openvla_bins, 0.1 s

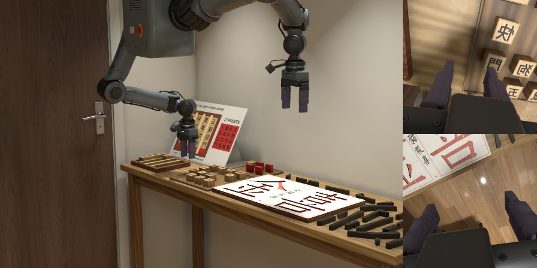R 311 -91 2074, 2 98 19, 41 17 -90, 94. L -59 91 2702, 1 98 20, 63 14 -76, 44. Base. Camera 692, -2 -98 -19

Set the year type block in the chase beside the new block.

128 128 128 128 128 128 255 136 131 111 128 128 128 119 128 128 128
